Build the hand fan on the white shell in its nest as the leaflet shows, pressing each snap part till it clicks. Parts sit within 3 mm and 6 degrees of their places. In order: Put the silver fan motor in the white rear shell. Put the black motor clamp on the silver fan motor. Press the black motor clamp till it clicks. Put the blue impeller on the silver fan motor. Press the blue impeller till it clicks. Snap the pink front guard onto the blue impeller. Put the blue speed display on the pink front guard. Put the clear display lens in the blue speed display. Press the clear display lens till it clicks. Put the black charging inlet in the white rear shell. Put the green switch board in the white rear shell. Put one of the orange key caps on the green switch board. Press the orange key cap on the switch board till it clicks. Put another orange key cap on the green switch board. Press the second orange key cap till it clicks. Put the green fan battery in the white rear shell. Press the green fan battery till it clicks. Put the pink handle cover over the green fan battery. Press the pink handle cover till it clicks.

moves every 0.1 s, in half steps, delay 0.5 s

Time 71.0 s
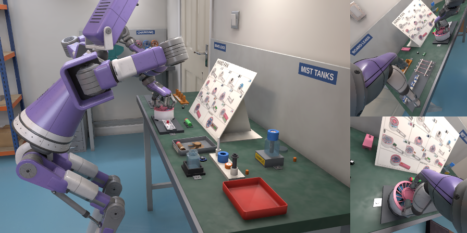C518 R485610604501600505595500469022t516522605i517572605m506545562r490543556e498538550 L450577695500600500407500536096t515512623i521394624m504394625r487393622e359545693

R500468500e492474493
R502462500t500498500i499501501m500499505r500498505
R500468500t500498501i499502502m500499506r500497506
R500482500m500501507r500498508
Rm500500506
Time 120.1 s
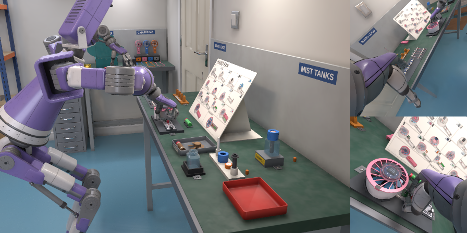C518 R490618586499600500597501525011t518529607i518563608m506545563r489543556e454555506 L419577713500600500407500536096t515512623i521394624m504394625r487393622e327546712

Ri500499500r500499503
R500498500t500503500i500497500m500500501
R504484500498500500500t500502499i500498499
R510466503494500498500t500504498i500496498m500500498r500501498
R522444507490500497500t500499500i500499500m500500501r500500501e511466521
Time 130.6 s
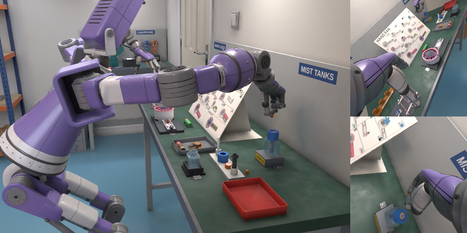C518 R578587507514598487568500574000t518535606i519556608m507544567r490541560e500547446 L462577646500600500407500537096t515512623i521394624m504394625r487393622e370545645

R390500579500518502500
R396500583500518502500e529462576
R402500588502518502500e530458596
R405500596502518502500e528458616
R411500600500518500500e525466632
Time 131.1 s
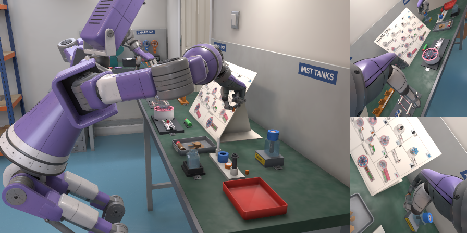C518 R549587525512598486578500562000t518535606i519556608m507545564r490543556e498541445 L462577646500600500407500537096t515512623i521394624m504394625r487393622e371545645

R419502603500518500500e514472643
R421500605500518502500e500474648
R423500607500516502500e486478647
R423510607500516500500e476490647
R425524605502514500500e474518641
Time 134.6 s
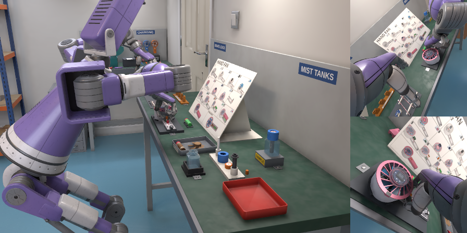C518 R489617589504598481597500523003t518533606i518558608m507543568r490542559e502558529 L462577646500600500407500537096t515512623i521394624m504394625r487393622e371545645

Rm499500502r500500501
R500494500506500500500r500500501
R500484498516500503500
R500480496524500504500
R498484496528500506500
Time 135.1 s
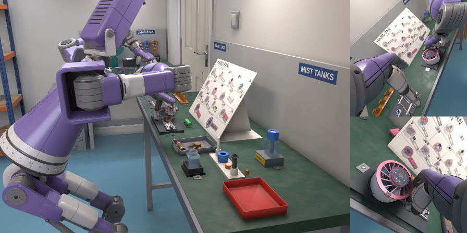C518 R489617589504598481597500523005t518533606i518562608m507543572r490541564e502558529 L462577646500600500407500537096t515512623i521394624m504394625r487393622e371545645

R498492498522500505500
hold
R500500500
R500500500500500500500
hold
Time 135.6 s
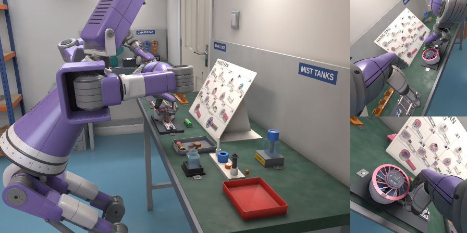C518 R489614589502600493597499523005t518532606i518562608m506543574r490540566e504558525 L462577646500600500407500537096t515512623i521394624m504394625r487393622e371545645

Rt500505500i500495500
hold
Ri501495500
Ri501495500
Ri501495500
Rt500501500i500495499
Rt500502500
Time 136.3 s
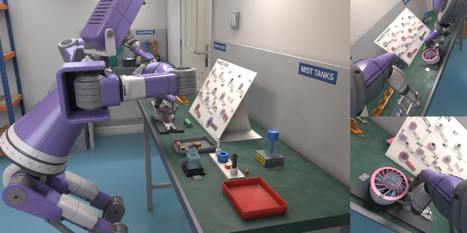C518 R489613589500600500597500522004t518533606i518561608m506543574r490540566e506560521 L462577646500600500407500537096t515512623i521394624m504394625r487393622e371545645

Rt500504500
R500502500t500504500
R500506500t500500499
R500510500t500501499i500497499m500501499r500500499
R500512500m500500497r500500497
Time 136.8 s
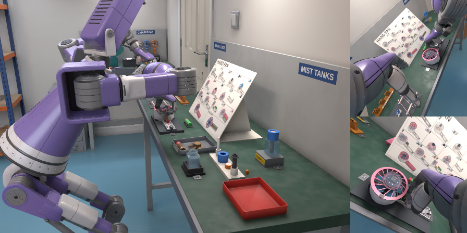C518 R489613589500600500597500522000t518538606i519553608m506543574r490540566e506560521 L462577646500600500407500537096t515512623i521394624m504394625r487393622e371545645

R500514500t501504498i501495498
R500516500t501503499i501497499m500500497r500500497
R500518500t501504498i501496498m500500497r500500497
R500518500m500500497
R500520500m500500497r500501497
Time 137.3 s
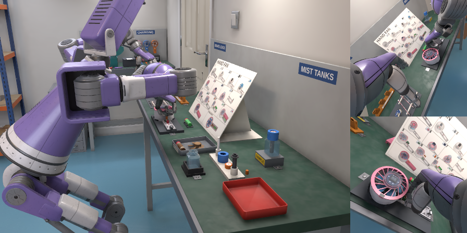C518 R489614589500600500597500522000t517540606i519552608m506543574r490540566e506560521 L462577646500600500407500537096t515512623i521394624m504394625r487393622e371545645

Rm500500497
Rm500500497r500501497
Rm500500497
Rm500501498r500501498
R500516498t501503500i500498500m500501500
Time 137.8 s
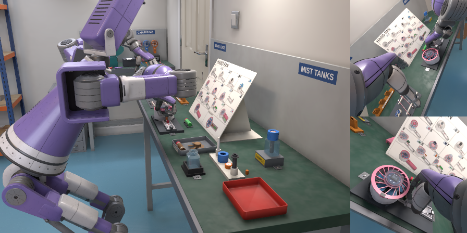C518 R489616589501600501597499522000t518540604i520551606m506543569r490541561e506561521 L462576646500600500407500537096t515512623i521394624m504394625r487393622e371545645

R500512498t500499501i499503501m500500504r500499503
R500508498t500494502i498509502m500501507r500498508
R500502500t500492503i498510503r500498508
R500488498t500491504i498510503m500501504r500499506e500486500
R500468496500496500500t500492504i499505501m500500502
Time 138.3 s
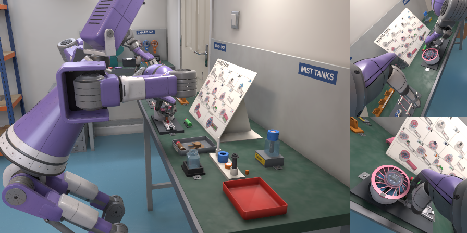C518 R489616589501600501597499522000t517540604i520551605m506544564r490542557e506561521 L462576646500600500407500537096t515512623i521394624m504394625r487393622e371545645

R509448481500488500500t500496502i500501500m500500502
R525438456500480500500t500501500e523434429
R543446427500472500500t500502499m500500501e527434392
R555464403500466500500m500499501e528462352
R562480388500462500500e520504325
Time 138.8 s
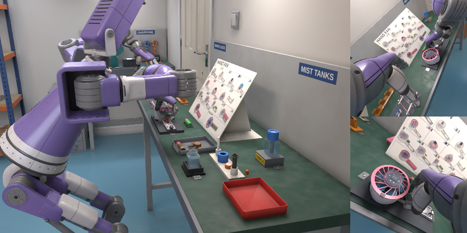C518 R489615589500600500597500522004t517534605i518561608m506545571r490540565e506560521 L462577646500600500407500537096t515512623i521394624m504394625r487393622e371545645

R564492384500460500500m500499501
R564498382498458500500
R564498384498456500500
R566498382498454500500
R564500384500454500500e422516352
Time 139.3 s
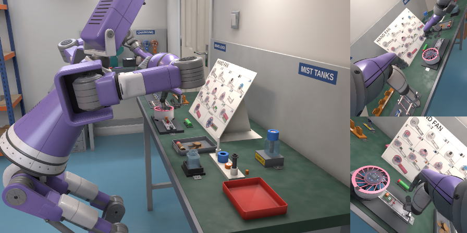C518 R497603575500600500591500541007t517532607i518562608m506544573r490540566e512549499 L462577646500600500407500537096t515512623i521394624m504394625r487393622e371546645

R566498382500454500500e416512374
R566498380500454500500e420510402
R566498382498454500500e433512427
R566498382498454500500e447512448
R566500382498452500500e466512470
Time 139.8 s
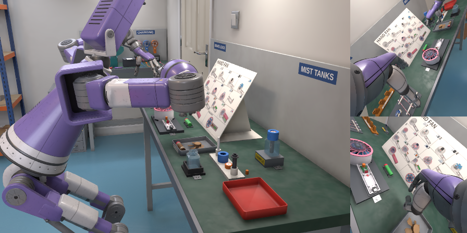C518 R513601546500600500569500572006t517532606i518562608m506543574r490540566e505554453 L462577646500600500407500537096t515512623i521394624m504394625r487393622e371546645

R564498386500454500500e479508483
R564498384500454498500
R562502386498456498500
R562508390498458500500
R559516396498462500500
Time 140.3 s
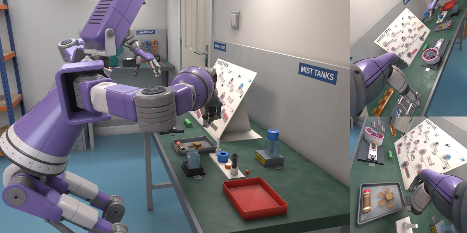C518 R530601516500600500536500593006t517532606i518562608m506543574r490540566e487557429 L462577646500600500407500537096t515512623i521394624m504394625r487393622e371546645

R548532415498468500500
R536546436498474500500e530508530
R523552463496482500500
R511546483496488498500
R502532496
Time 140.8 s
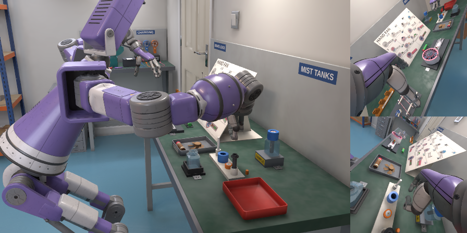C518 R547601487500600501499499600006t517532606i518562608m506543574r490540566e486560428 L462577646500600500407500537096t515512623i521394624m504394625r487393622e370545645

hold
hold
hold
hold
Re502482500
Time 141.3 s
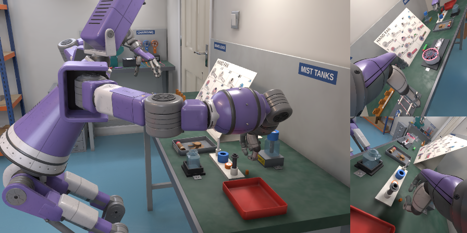C518 R555611472500600500479500598006t517532606i518562608m506543574r490540566e493563434 L462577646500600500407500537096t515512623i521394624m504394625r487393622e371545645

Re502474500
Re504468502
Re502472502
R500500500e504470504
Re504472504
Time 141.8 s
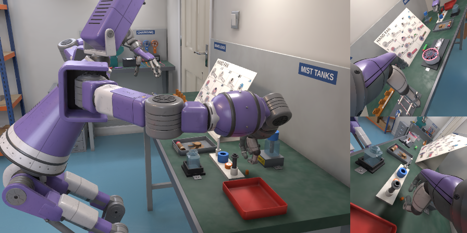C518 R555613472501600500478500598006t517532606i518562608m506543574r490540566e493563434 L462577646500600500407500537096t515512623i521394624m504394625r487393622e371545645

Re505472508
Re505476508
Re503482508
Re503482508
Re503482508
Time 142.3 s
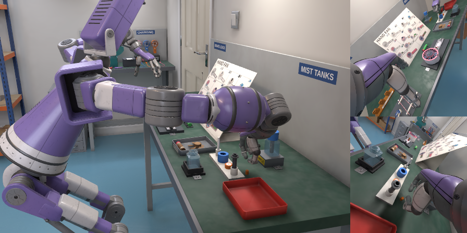C518 R555613472501600500478500598006t517532606i518562608m506543574r490540566e493556435 L462577646500600500407500537096t515512623i521394624m504394625r487393622e371545645

Re503482508
Re503482508
Re503482508
Re503482508
R500502500
R498514500
R498528502500498502500
R498538502
R500540502502500502500
R500532500
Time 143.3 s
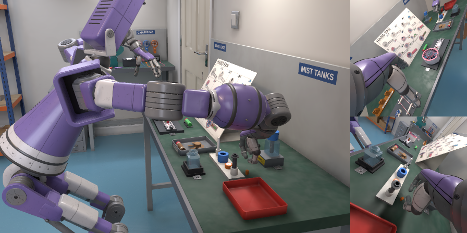C518 R555613472501600500478500598006t517532606i518562608m506543574r490540566e493554435 L462577646500600500407500537096t515512623i521394624m504394625r487393622e371545645

R500524500500500500500
R500512500
hold
hold
Rt500503500i500497500
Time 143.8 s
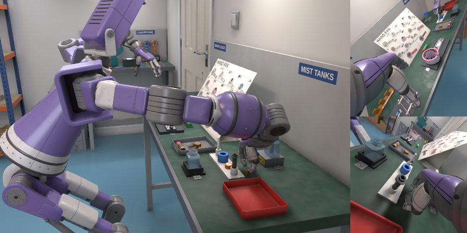C518 R554621473499600500478500597006t517532606i518562608m506543574r490540566e494557436 L462577646500600500407500537096t515512623i521394624m504394625r487393622e371545645

Rt500504500i500495500
Rt500504500
Ri501495500
Rt500498499i500499499
Rt500500498i500497498m500500499r500501499
Rt501503497i501496497m500500497r500500497
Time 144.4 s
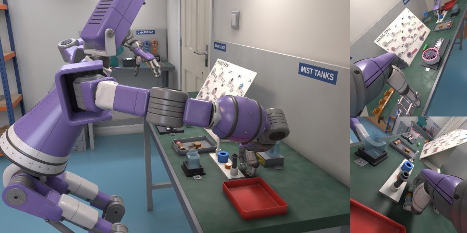C518 R554623473500600500478500597005t517533606i518561608m506543574r490540566e495558436 L462577646500600500407500537096t515512623i521394624m504394625r487393622e371545645

Ri501497498
Rt501504499i501496499m500500497r500500497
R500498500m500500497r500500497
R500490500m500500497r500500497
R500472500500502500500t500505498i500496498m500500497r500500497
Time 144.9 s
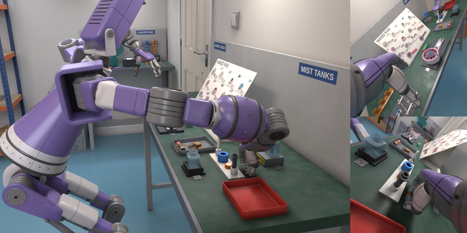C518 R554623473500600500478500597001t517534606i518557608m506543574r490540566e495558436 L462577646500600500407500537096t515512623i521394624m504394625r487393622e371545645

R497452508500504500500m500500497r500501497
R492436532500512500500e483466485
R486430559500520500500m500500497r500501498e481464483
R478440591500526500500e481468487
R472460612500530500500e488474493
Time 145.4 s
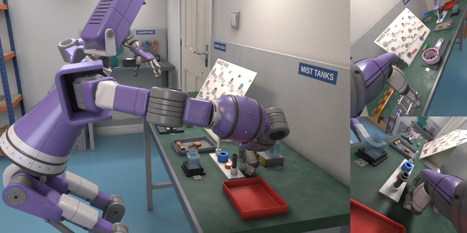C518 R554622473500600500477500597000t518535606i519556608m506543569r490540561e494558436 L462577646500600500407500537096t515512623i521394624m504394625r487393622e371545645

R470476624500534500500m500501499r500501499e496474502
R467482630502536500500e505470512
R465488626502536500500e515476521
R463490630502536500500e522474532
R457490625502538500500e526474538
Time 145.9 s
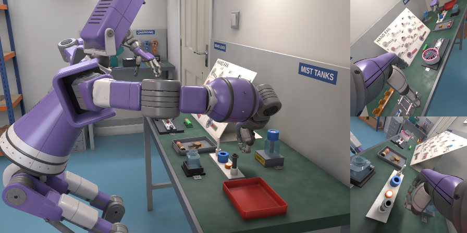C518 R552607484500600500490500600000t517535606i519556608m506543564r490541557e491551433 L462577646500600500407500537096t515512623i521394624m504394625r487393622e371545645

R449492625502540500500e531478546
R440492620502540500500e535484552
R430496612502538500500e538484567
R422498609500540500500
R417498605500540500500
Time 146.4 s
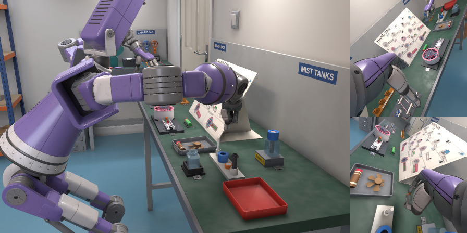C518 R543603516500600499521501598000t517535606i519556608m506544563r490542556e493544437 L462577646500600500407500537096t515512623i521394624m504394625r487393622e371545645

R411498602502540500500
R411500598502538500500
R409500598502538500500e520472646
R411504598502536500500e507476657
R413512594502534498500e502500654
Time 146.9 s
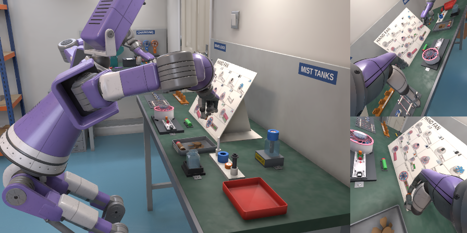C518 R527601545500600499552501586000t517535606i519556608m506544563r490542556e502538452 L462577646500600500407500537096t515512623i521394624m504394625r487393622e371546645

R424524583500530500500e499530638
R440538564500524500500
R459548543500518500500
R478548523502510500500
R493538508500506500500e505536520
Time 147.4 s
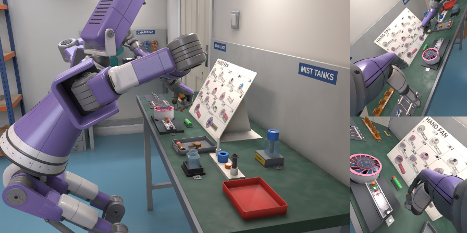C518 R504601571500600500577500564000t517535606i519556608m506544563r490542556e508530486 L462576646500600500407500537096t515512623i521394624m504394625r487393622e371545645

R500520500
R500508500
hold
hold
R500510502
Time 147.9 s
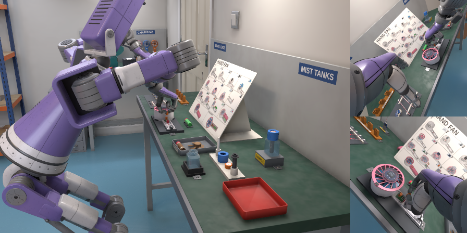C518 R490611586501600500588500548000t517535606i519556608m506544563r490542556e506538513 L462577646500600500407500537096t515512623i521394624m504394625r487393622e371546645

R500520504t502504499i501495498m500501499r500501499e506530504
R500520504e508538501
R500512500e508528495
Re504514496
R500502500
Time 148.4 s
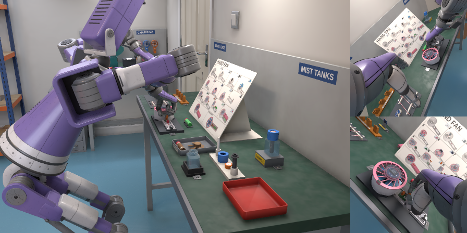C518 R490614586501600499588500547000t517535606i519556608m506544563r490542556e507541514 L462577646500600500407500537096t515512623i521394624m504394625r487393622e371545645

hold
hold
Rt500502499i500498499
R500500500t499500500i500499500
Rt500499500i500501500
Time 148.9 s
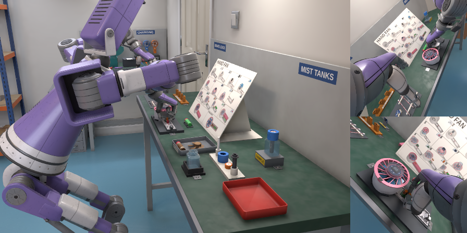C518 R490617586501600499588500547000t519535606i519556608m506545562r490543555e508547514 L462577646500600500407500537096t515512623i521394624m504394625r487393622e370545645

Rt500498500i500502500
Rt501497500i500503500
R500498500t501497501i500503500
R500492500502500502500t500498500i499504500m500499503r500499502
R500484500t499501500m500499506r500499505
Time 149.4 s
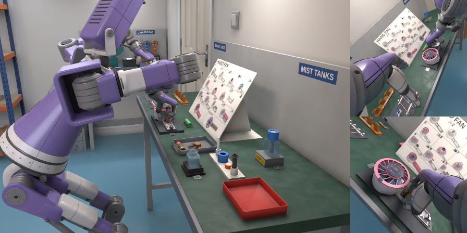C518 R490617586501600499588500547001t518534606i519556608m506545562r490543555e508547514 L462577646500600500407500537096t515512623i521394624m504394625r487393622e370545645

R500482500r500499505
R500484498m500500506r500499505
Rm500500506r500499505
Rr500499504
Rr500499503
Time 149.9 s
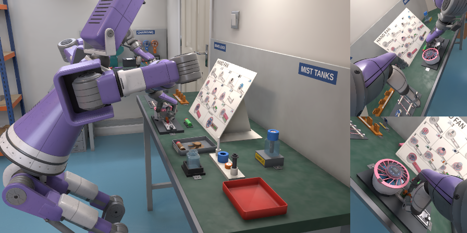C518 R490616586500600500588500547007t519531606i518561608m506545564r490543557e508547514 L462577646500600500407500537096t515512623i521394624m504394625r487393622e370545645

Rm500500501
Rm500500501
hold
hold
R500500502
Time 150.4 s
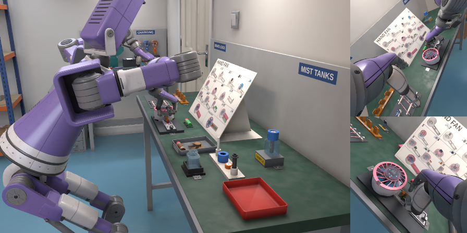C518 R490613586500600500588500547006t518532606i518562608m506544573r490541565e508546512 L462577646500600500407500537096t515512623i521394624m504394625r487393622e370545645

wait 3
Rt500505500i501495500
hold
Ri501494500
Ri501494500
Ri501495500
Rt500501500i500496499
Rt500502500
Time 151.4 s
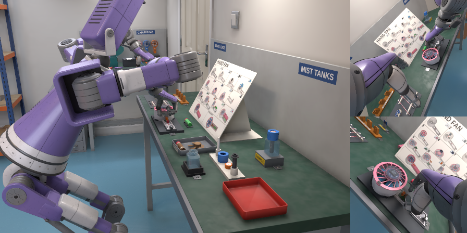C518 R490613586500600500588500547004t518533606i518561608m506544574r490540566e508546513 L462577646500600500407500537096t515512623i521394624m504394625r487393622e370545645

Rt500504500
R500502500t500505500
R500506500t500500499
R498510500t500502498i501496498m500500498r500500499
R500512500m500500497r500500497
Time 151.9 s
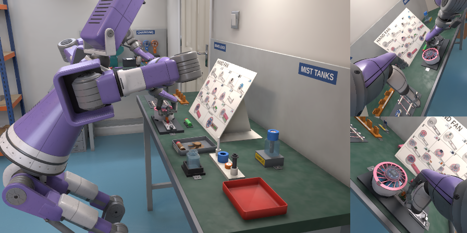C518 R490613586500600500588500547000t518538606i519552608m506544574r490540566e508546513 L462577646500600500407500537096t515512623i521394624m504394625r487393622e370545645

R500514500m500500497
R500516500t500503499m500500497r500500497
R498518498t501505498i501495498m500500497r500500497
R500518498m500500497
R500520498m500500497r500501497
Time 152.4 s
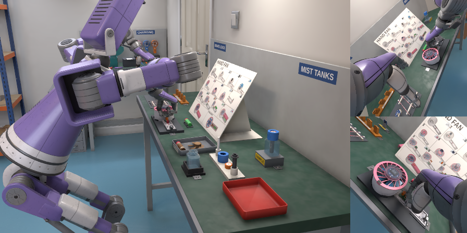C518 R490614586500600500588500547000t518540606i519552608m507544574r490540565e508547513 L462577646500600500407500537096t515512623i521394624m504394625r487393622e370545645

Rm500500497
Rm500500497r500501497
Rm500500497
Rr500501498
R500518500t501504500i500497500r500501500
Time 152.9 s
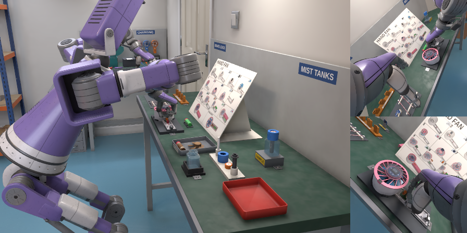C518 R490615586500600501588499547000t517540605i520551606m507544568r490540561e508548513 L462576646500600500407500537096t515512623i521394624m504394625r487393622e370545645

R500512500t500501501i499500501m500500504r500499504
R500508500t500498502i499505502m500500506r500500506
R500502500t500497502i499507502m500500506r500500507
R500492498t501496502i499507502m500500506r500499505e498488500
R500478498t500496502i498506501m500500505r500498504
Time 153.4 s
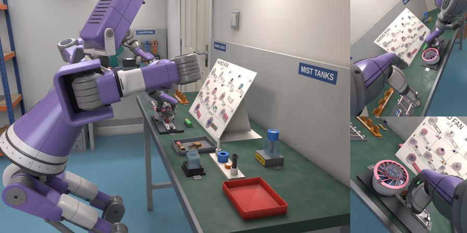C518 R490615586500600501588499547000t518539604i521550606m507544564r490542557e508548513 L462576646500600500407500537096t515512623i521394624m504394625r487393622e370545645

R500464500t500497501i499502500r500499502
R500454500t500499500
R498458500
R500466500t500501500
R500480500
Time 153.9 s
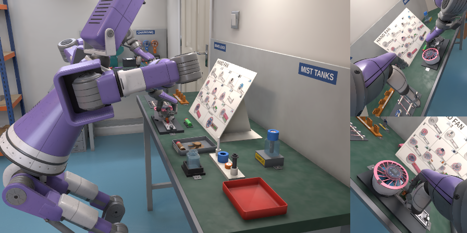C518 R490614586500600500588500547000t518537606i519557608m507544572r490541565e508547513 L462577646500600500407500537096t515512623i521394624m504394625r487393622e370545645

R500490500
hold
hold
hold
Rt500499501i499501502
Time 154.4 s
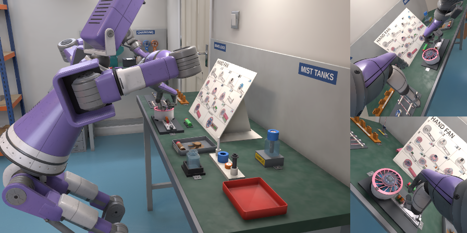C518 R490605586500600500588500547000t518536606i518558608m507544574r490540566e508542511 L462577646500600500407500537096t515512623i521394624m504394625r487393622e371545645

Rt500492508i497510511
Rt499475517i496528517
Rt501463516i497539513
Rt500462507i500533504
Rt498476500i502518498
Rt497489498i501506498
Rt498496499
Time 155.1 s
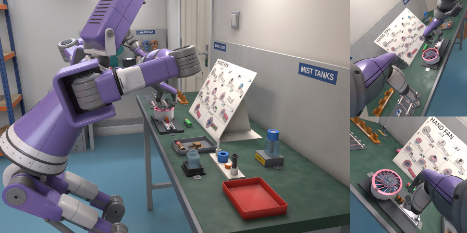C518 R490604586500600500588500547009t518531612i516565616m507544574r490540566e508541511 L462577646500600500407500537096t515512623i521394624m504394625r487393622e371545645

hold
hold
R518500499500506500500t500502500i500499500
R540500499500512500500t500508501i500493500e503496488
R564502496500522500500t500512501i500490500e503496486
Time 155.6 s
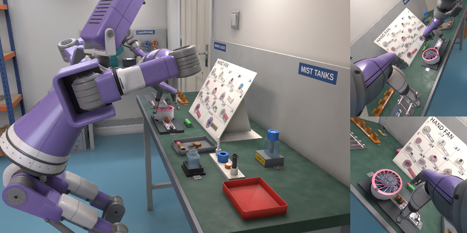C518 R490604586500600500588500547070t516489623i515603625m507544574r490540566e508541511 L462577646500600500407500537096t515512623i521394624m504394625r487393622e371545645

R577504495500528500500t500515501
R574506497500530500500t500514500i500491499
R566510496500526500500t500513500i500489500
R542516499500516498500t500513500i500488500
R520522499t500512500i500488500
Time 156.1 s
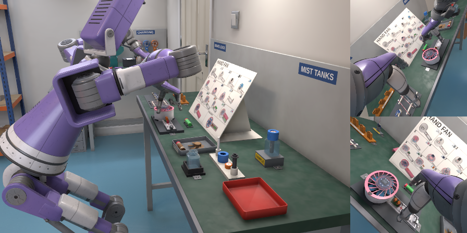C518 R495604586500600500591500542062t515493624i515595626m507544574r490540566e508541510 L462577646500600500407500537096t515512623i521394624m504394625r487393622e371545645

R504516500t500510500i500489500
Rt500509500i500495500
Rt500502500i500496500
R500500500t500503500
R502502500i500496499r500500499
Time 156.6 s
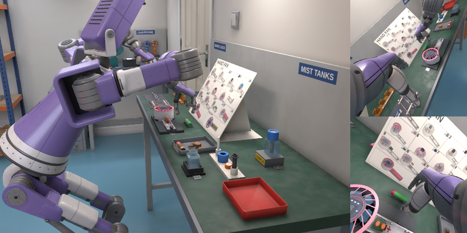C518 R510607585500600500597500523032t515514624i515578626m507544574r490540566e509543508 L462577646500600500407500537096t515512623i521394624m504394625r487393622e371546645

R505510508t500501500i500499500r500500499
R511522515t500502500i500497500
R511534517t500506499i500493499m500500498r500500498
R509540513t500501500i500501500m499500500r500500501e499520514
R505536508t500499500r500500501e499516510
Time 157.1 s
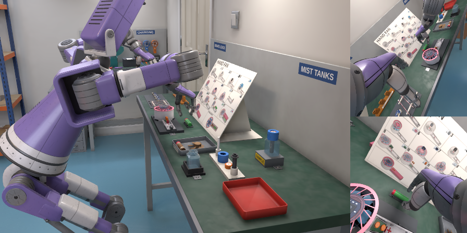C518 R510608585500600500597500523018t515523624i515569626m507544574r490540566e509545509 L462577646500600500407500537096t515512623i521394624m504394625r487393622e371546645

R502528504m500500501e500510506
R500516502e500508504
R500506500
hold
hold
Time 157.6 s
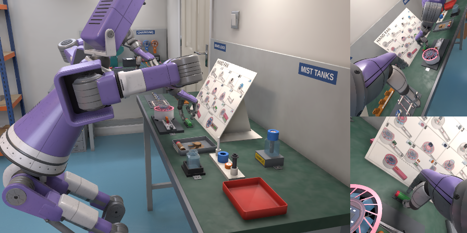C518 R513615588500600500597500523013t515527624i516566625m506544573r490540565e509548511 L462577646500600500407500537096t515512623i521394624m504394625r487393622e371546645

Rt500505500i500496500
hold
Rt500505500i500495500
Rt500504500i500495500
Rt500503500i500495500
Rt500504500i500495500
